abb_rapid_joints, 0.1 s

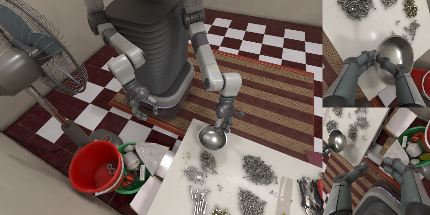R joints 35 -11 -60 80 15 -70 118, 482 242 193, 8 46 -88, 56 -76 -34, 34, tips 0 -26 146, 12 25 147, -12 25 147. L joints -5 -7 35 106 18 -49 114, 372 551 95, 49 21 -85, 80 -49 34, 0, tips 0 6 145, 12 -5 146, -12 -7 146. Torso joints 79. Camera 798 503 788, -50 -31 -81, -47 88 -6
T_ROB_R: MoveAbsJ [35.5,-11.4,-60.5,80.3,15.4,-70.3,117.7], vmax, fine, tool0;
T_ROB_R: g_MoveTo 33.6;
T_ROB_R: Set_thumb [0.0,-25.9,145.7];
T_ROB_R: Set_index [11.5,24.8,146.7];
T_ROB_R: Set_middle [-11.5,24.8,146.7];
T_ROB_L: MoveAbsJ [-4.5,-7.0,34.6,106.0,18.1,-49.3,114.0], vmax, fine, tool0;
T_ROB_L: g_MoveTo 0.0;
T_ROB_L: Set_thumb [0.0,5.8,144.7];
T_ROB_L: Set_index [11.5,-4.9,146.2];
T_ROB_L: Set_middle [-11.5,-7.2,145.7];
Set_torso [79.4];

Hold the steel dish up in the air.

T_ROB_R: g_MoveTo 33.9;
T_ROB_R: Set_thumb [0.0,-26.7,145.3];
T_ROB_R: Set_index [11.5,24.8,146.8];
T_ROB_R: Set_middle [-11.5,24.8,146.8];
T_ROB_L: MoveAbsJ [-8.3,-8.4,28.4,110.9,15.1,-49.3,115.6], vmax, fine, tool0;
T_ROB_L: Set_thumb [0.0,-23.8,124.3];
T_ROB_L: Set_index [11.5,20.1,131.6];
T_ROB_L: Set_middle [-11.5,16.0,133.0];
